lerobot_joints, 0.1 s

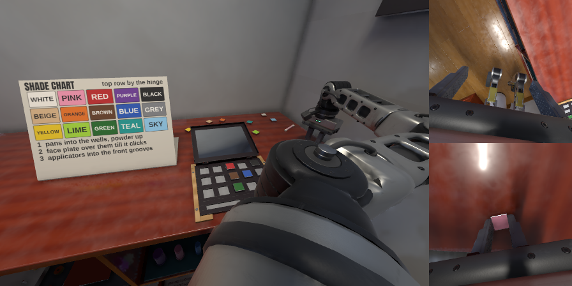R joints 94 137 -87 79 -94 96 -117, -22 -695 17, 0 0 -100, 85 -53 0, 27. L joints 138 28 -115 81 -49 97 -133, 442 147 253, 0 0 -100, 0 -100 0, 110. Torso joints 220. Base. Head -60 34. Camera 84 -77 351, 41 -72 -57, -87 -50 0
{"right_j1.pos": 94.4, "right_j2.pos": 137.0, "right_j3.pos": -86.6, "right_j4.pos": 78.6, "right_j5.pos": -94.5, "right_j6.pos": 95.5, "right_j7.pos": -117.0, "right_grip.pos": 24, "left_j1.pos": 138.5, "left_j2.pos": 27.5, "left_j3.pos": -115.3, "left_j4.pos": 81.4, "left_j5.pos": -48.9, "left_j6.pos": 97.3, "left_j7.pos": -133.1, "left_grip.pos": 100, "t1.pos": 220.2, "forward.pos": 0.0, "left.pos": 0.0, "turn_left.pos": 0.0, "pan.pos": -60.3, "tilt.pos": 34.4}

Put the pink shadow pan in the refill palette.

{"right_j1.pos": 93.8, "right_j2.pos": 137.0, "right_j3.pos": -85.8, "right_j4.pos": 78.6, "right_j5.pos": -94.2, "right_j6.pos": 96.1, "right_j7.pos": -116.9, "right_grip.pos": 0, "left_j1.pos": 138.5, "left_j2.pos": 27.6, "left_j3.pos": -115.3, "left_j4.pos": 81.5, "left_j5.pos": -48.9, "left_j6.pos": 97.3, "left_j7.pos": -133.1, "left_grip.pos": 100, "t1.pos": 220.2, "forward.pos": 0.0, "left.pos": 0.0, "turn_left.pos": 0.0, "pan.pos": -60.1, "tilt.pos": 34.4}
